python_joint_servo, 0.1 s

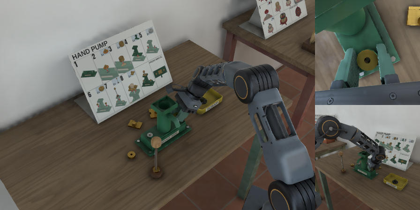R joints 42 51 79 39 59 -116, 531 -286 72, 34 42 -84, 78 -63 0, 30. Torso joints 484. Camera 161 577 1009, 34 -64 -69, -88 -47 0
arm.servo_j([0.731, 0.884, 1.384, 0.687, 1.022, -2.032])
arm.gripper.move(0.030)
torso.move(0.484)

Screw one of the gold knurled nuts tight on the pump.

arm.servo_j([0.732, 0.876, 1.395, 0.691, 1.014, -2.025])
arm.gripper.move(0.044)
